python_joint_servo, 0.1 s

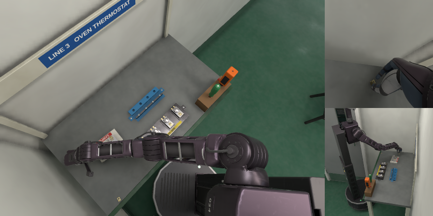R joints 39 7 -21 44 21 -43 -4, 627 -132 850, 0 -1 -100, 98 20 0, 6, tips 13 26 104, 13 53 106, 6 37 62, -8 34 55, -18 33 50. Torso joints 815. Base. Camera 299 -95 1824, -4 -32 -95, -100 -7 6
arm.servo_j([0.676, 0.129, -0.366, 0.763, 0.364, -0.745, -0.067])
arm.gripper.move(0.006)
arm.move_thumb(0.013, 0.026, 0.104)
arm.move_index(0.013, 0.053, 0.106)
arm.move_middle(0.006, 0.037, 0.062)
arm.move_ring(-0.008, 0.034, 0.055)
arm.move_little(-0.018, 0.033, 0.050)
torso.move(0.815)
base.move(0.000, 0.000, 0.000)

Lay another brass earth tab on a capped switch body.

arm.servo_j([0.687, 0.119, -0.363, 0.694, 0.389, -0.690, -0.099])
arm.move_index(0.013, 0.053, 0.105)
arm.move_middle(0.005, 0.037, 0.062)
